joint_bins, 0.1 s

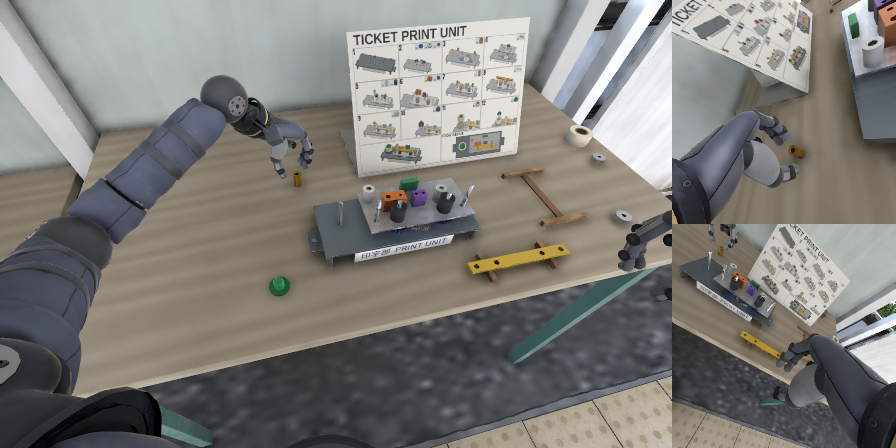R joints 87 83 -74 131 85 -65 23, 441 -257 1042, 0 0 -100, 88 47 0, 26, tips 15 26 125, 23 67 126, 6 68 125, -10 40 66, -22 39 60. L joints 46 44 -33 88 61 -71 -6, 631 296 903, 0 -1 -100, -88 48 0, 37, tips 15 -21 125, 24 -73 125, 6 -73 125, -10 -40 66, -21 -39 60. Torso joints 671. Base. Head 18 50. Camera 135 41 1380, 61 19 -77, 31 -95 1

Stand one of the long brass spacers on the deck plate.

128 128 128 128 128 128 128 69 128 128 128 128 128 128 128 128 128 128 128 128 128 128 128 127 127 128 128 127 129 128 91 128 126 128 128 130 128 128 130 128 128 128 128 128 128 128 128 128 128 128 128 128
